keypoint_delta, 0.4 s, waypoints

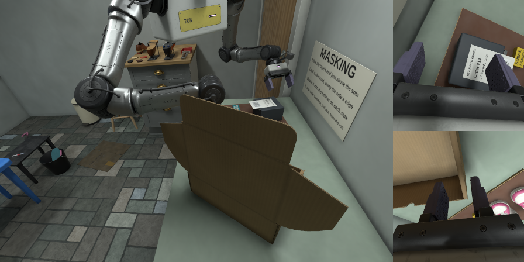R 20 407 498, 0 100 0, -77 0 63, 36. L 366 401 843, 15 70 -70, -98 0 -21, 94. Base. Camera 564, -6 60 80, 100 9 0

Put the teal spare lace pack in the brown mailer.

R500545505 L500501500 B500500500
